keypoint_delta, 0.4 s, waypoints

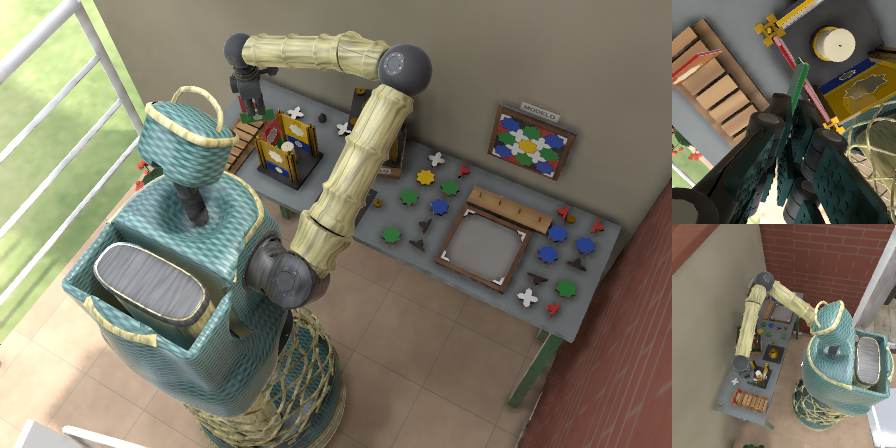R -321 1456 1215, 0 100 0, 14 0 -99, 3. Base. Camera 1678, -5 87 49, 100 6 0

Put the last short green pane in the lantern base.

R576491458493501491510501509 B500500500
